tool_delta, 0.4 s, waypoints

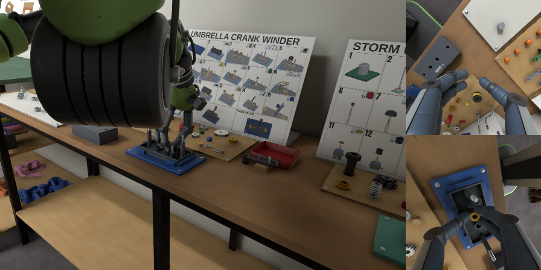R -64 266 601, -19 96 -19, -71 -26 -65, 7, tips 0 -13 145, 12 10 147, -12 12 147. L -284 193 811, 0 100 0, -9 0 100, 20, tips 0 19 145, 12 -18 147, -12 -18 147. Base. Camera 302, 2 37 93, 100 -5 0

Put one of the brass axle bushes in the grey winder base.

R499500501513500500493t500506498i500495498m500494498 L500501500500500500501t500500500i500500500m500500500 B500500500
